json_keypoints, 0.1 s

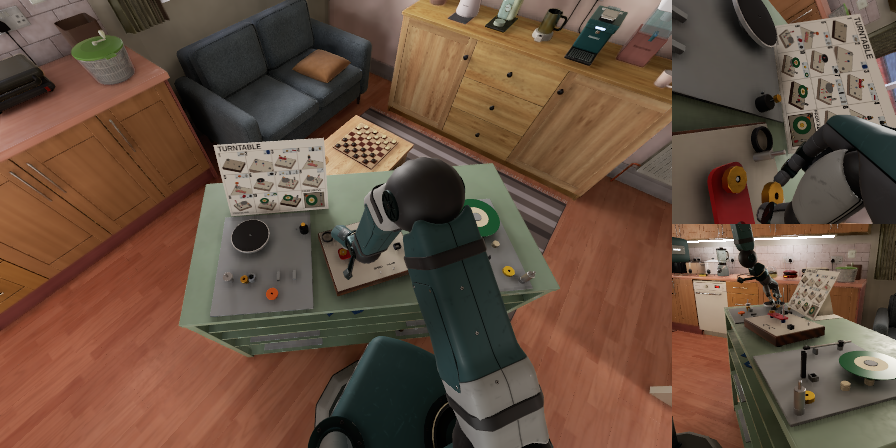R 396 412 118, 36 -8 -93, 22 98 0, 12, tips 15 28 124, 15 63 125, 7 45 64. Base. Head 32 58. Camera -1 210 943, 45 28 -85, 53 -85 0
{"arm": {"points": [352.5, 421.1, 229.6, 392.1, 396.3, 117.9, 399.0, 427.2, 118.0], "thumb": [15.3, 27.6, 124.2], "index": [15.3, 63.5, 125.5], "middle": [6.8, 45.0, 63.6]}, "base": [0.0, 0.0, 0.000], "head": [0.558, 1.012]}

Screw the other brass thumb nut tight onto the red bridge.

{"arm": {"points": [382.7, 387.3, 227.8, 422.1, 364.5, 116.3, 428.1, 383.6, 116.4], "thumb": [16.1, 33.2, 123.2], "index": [16.2, 58.2, 124.3], "middle": [6.8, 44.5, 64.8]}, "head": [0.561, 1.012]}
